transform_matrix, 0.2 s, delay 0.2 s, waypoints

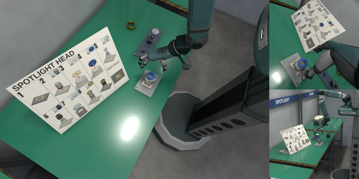R 395 135 141, -1 4 -100, 96 27 0, 96, tips 15 -9 124, 23 101 126, 7 104 125. Camera 345 534 757, 11 -39 -92, -89 -45 8
matrix: -0.272 0.962 -0.010 0.395 0.961 0.272 0.040 0.135 0.041 0.001 -0.999 0.141; gripper: 0.096; thumb: 0.015 -0.009 0.124; index: 0.023 0.101 0.126; middle: 0.007 0.104 0.125

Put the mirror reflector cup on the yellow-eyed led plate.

matrix: -0.061 0.998 0.000 0.431 0.998 0.061 0.028 0.055 0.028 0.002 -1.000 0.125; gripper: 0.059; thumb: 0.015 0.011 0.124; index: 0.023 0.084 0.125; middle: 0.007 0.083 0.125
